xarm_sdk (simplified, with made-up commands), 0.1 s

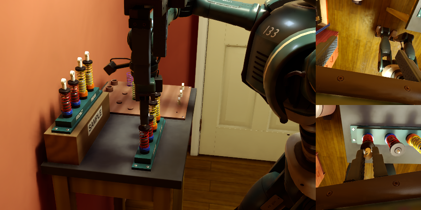R 403 43 123, 0 0 -100, 28 -96 0, 15. L 316 365 388, 0 0 -100, 0 -100 0, 110. Base. Camera 218 835 547, 17 -89 -43, -98 -19 1
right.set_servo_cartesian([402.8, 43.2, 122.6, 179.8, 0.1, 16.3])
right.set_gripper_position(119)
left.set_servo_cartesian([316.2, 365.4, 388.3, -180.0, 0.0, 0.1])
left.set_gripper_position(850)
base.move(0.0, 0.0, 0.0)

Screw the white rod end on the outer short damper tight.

right.set_servo_cartesian([402.6, 43.3, 122.6, 180.1, -0.3, -10.2])
right.set_gripper_position(0)
left.set_servo_cartesian([316.2, 365.6, 388.2, -180.0, 0.0, 0.1])
base.move(-0.1, 0.0, 0.0)
